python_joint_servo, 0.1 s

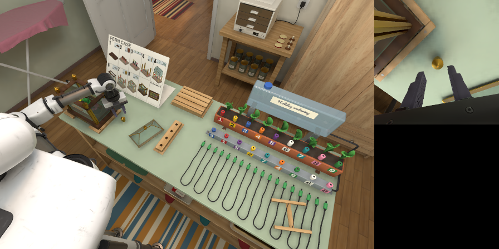R joints -77 95 88 114 -95 -90 95, 663 152 75, -1 0 -100, 74 -68 -1, 38. Torso joints 607. Base. Camera 155 -369 916, 54 15 -83, 29 -96 1
arm.servo_j([-1.340, 1.653, 1.542, 1.985, -1.664, -1.571, 1.667])
arm.gripper.move(0.038)
torso.move(0.607)
base.move(0.000, 0.000, 0.000)

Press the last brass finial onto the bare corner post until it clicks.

arm.servo_j([-1.335, 1.646, 1.549, 1.985, -1.653, -1.566, 1.672])
